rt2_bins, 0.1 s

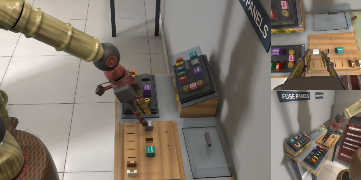R 492 185 63, 40 5 -91, 13 -99 0, 39. Camera 548 -599 906, -8 73 -68, 99 10 0

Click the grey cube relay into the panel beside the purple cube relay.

0 130 128 124 128 128 128 180
